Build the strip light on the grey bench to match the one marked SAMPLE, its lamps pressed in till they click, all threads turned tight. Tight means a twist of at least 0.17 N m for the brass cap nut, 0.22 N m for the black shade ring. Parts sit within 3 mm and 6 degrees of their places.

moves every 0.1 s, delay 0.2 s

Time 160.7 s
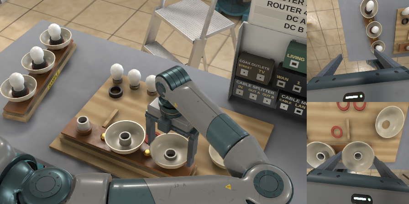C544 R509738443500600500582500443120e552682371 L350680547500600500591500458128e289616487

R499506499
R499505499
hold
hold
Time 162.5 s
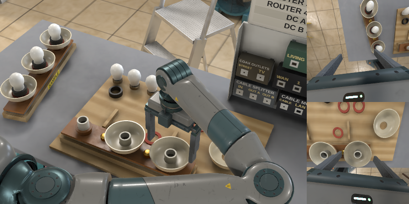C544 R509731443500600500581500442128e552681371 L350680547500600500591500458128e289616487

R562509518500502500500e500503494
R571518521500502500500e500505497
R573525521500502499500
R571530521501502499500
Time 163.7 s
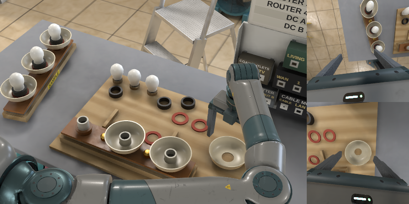C544 R554745457499600500578501438128e552685371 L350680547500600500591500458128e289617487

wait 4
R499504499
R499510499
R499520499
R499527499
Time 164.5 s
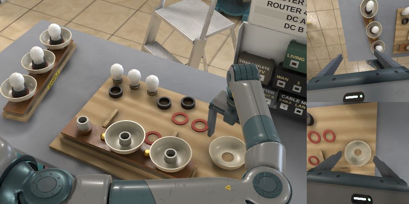C544 R554745457500600501578501437128e552685371 L350680547500600500591500458128e289617487

R499527499
R499521499
R499514499
hold
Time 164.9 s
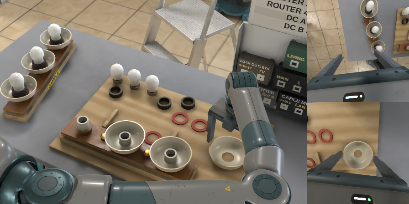C544 R554753457500600500578501437128e552688371 L350680547500600500591500458128e289617487

hold
R499500499500500499472
hold
hold
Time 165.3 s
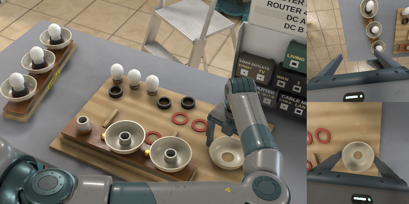C544 R554757457500600500578501437128e552689371 L350680547500600500591500458128e289617487

hold
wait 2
R500493499
R499484499
R498468500
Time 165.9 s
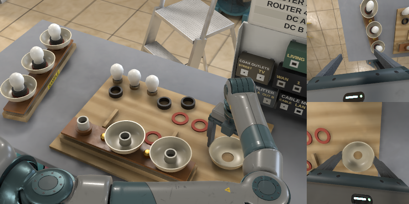C544 R554757457500600500578500437120e552689371 L350680547500600500591500458128e289617487

R494455501
R484446502
R471445505e499481514
R455449507e499482519
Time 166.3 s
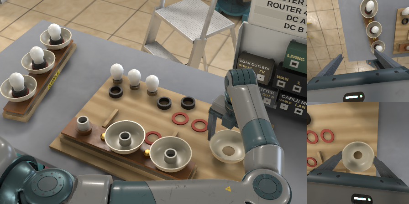C544 R553747457500600501578500437120e552687371 L350680547500600500591500458128e289617487

R441455510e498483525
R432463511e497486530
R426471512499500501500e495487537
R423477512e493488542
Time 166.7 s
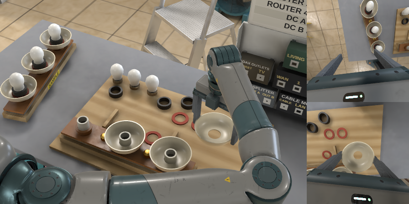C544 R539731459501600501578500437120e552681375 L350680547500600500591500458128e289616487

R421483513e491489546
R420487513e489488548
R419491513
R418495513
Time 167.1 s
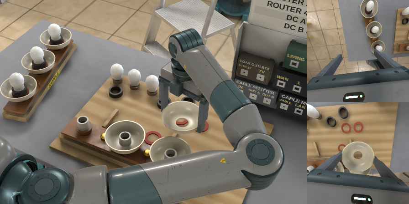C544 R514724464501600500578499437120e550677387 L350680547500600500591500458128e289616487

R418499513
R418502513
R419504512e470495563
R419508512e466496563
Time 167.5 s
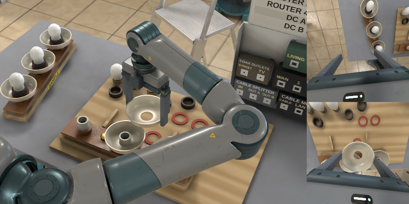C544 R488722468501600500578499437120e545673405 L350680547500600500591500458128e289617487

R420511512e461497563
R424514512e460501559
R430516511e459504554
R443516508
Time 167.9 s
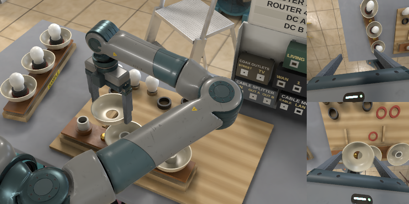C544 R462725473501600500578499437120e534671426 L350680547500600500591500458128e289616487

R457515505
R474510503
R486506501
R494503500
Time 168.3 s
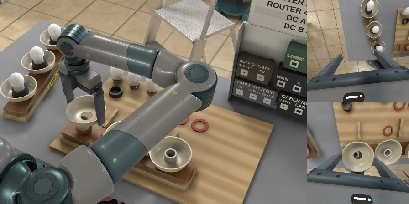C544 R444731476501600500578499437120e522672441 L349680548500600500591500458128e289616487

hold
hold
hold
hold
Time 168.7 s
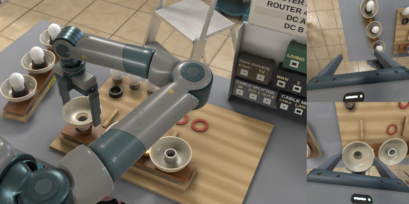C544 R441732476500600500578500437119e519674444 L350680547500600500591500458128e289616487

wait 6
R501499498
hold
hold
R501499498
hold
hold
hold
R500500497
R500502496
R500504497
